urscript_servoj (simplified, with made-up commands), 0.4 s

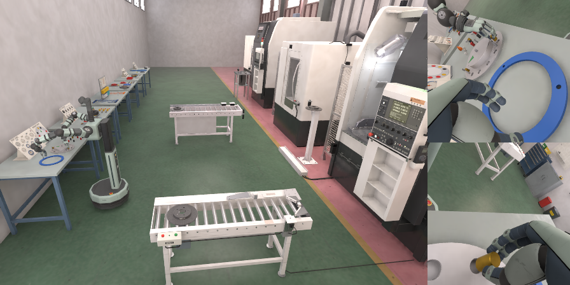R joints 110 13 49 95 18 -38 -115, 413 16 900, -1 0 -100, -53 85 0, 12, tips 10 27 104, 21 52 105, 4 51 105, -8 37 46. L joints 123 46 19 62 26 -75 -138, 503 406 968, -1 -1 -100, 0 100 -1, 41, tips 13 -12 104, 20 -66 105, 5 -67 105, -8 -34 56. Torso joints 739. Base. Camera -1120 3157 2307, -12 -91 -41, -99 12 1
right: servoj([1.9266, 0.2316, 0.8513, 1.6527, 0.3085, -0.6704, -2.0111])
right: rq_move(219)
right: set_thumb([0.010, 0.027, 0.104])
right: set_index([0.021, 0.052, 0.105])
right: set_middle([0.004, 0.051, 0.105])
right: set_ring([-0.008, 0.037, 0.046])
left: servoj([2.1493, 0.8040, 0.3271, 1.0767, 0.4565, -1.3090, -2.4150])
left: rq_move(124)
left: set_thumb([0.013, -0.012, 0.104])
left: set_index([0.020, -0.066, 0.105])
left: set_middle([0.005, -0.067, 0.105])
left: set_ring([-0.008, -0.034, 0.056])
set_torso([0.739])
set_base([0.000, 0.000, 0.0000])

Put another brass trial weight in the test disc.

right: servoj([1.8951, 0.2173, 0.8350, 1.6342, 0.2941, -0.6523, -2.0246])
right: rq_move(255)
right: set_thumb([0.013, 0.044, 0.098])
right: set_index([0.018, 0.042, 0.101])
right: set_middle([0.005, 0.043, 0.101])
right: set_ring([-0.008, 0.036, 0.047])
left: rq_move(123)
left: set_middle([0.005, -0.066, 0.105])
left: set_ring([-0.008, -0.034, 0.055])
set_base([0.000, 0.000, -0.0002])
